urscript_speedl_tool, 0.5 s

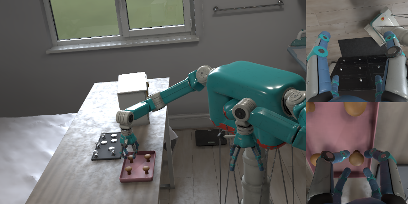R -225 1014 1629, -1 100 0, -65 -1 76, 44, tips 0 -29 123, 29 0 123, 0 29 123, -29 0 123. L 267 817 1195, 2 100 -1, -58 2 82, 126, tips 0 73 123, 73 0 123, 0 -73 123, -73 0 123. Base. Camera 1065, -4 41 91, 99 11 0

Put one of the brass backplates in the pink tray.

speedl(in_tool([-0.001, 0.001, -0.029, 0.00, 0.00, 0.00]), a=5) # right
rq_move(163) # right
set_thumb([0.000, -0.004, 0.001]) # right
set_index([0.007, 0.000, 0.002]) # right
set_middle([0.000, 0.003, 0.001]) # right
set_ring([-0.008, 0.000, 0.001]) # right
speedl(in_tool([0.000, 0.000, 0.000, 0.00, 0.00, 0.00]), a=5) # left
rq_move(0) # left
set_thumb([0.000, 0.000, 0.000]) # left
set_index([0.000, 0.000, 0.000]) # left
set_middle([0.000, 0.000, 0.000]) # left
set_ring([0.000, 0.000, 0.000]) # left
set_base([0.000, 0.000, 0.000])
